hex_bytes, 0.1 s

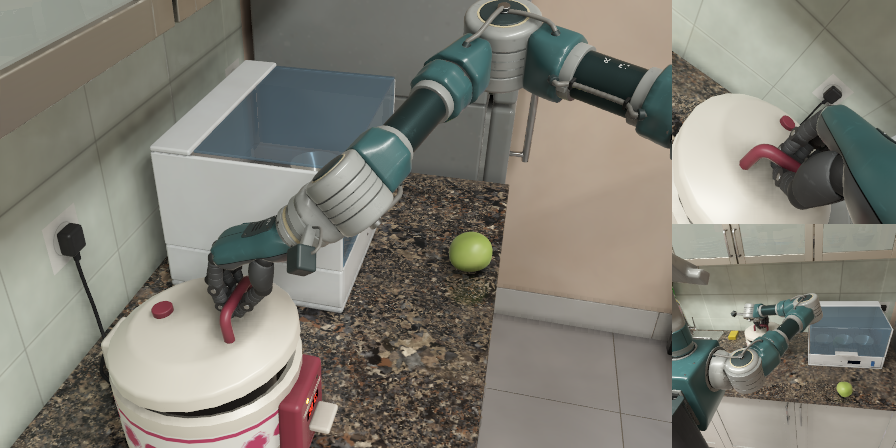R -123 546 662, -17 98 4, -95 -18 25, 0, tips 15 44 121, 21 53 124, 5 52 123, -12 55 121, -28 61 109. Camera 1687, 0 54 84, 100 0 0

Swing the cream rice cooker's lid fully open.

7FC8C374F801824812FFF8027D980F80781680A8008008007F37F47FF800800800
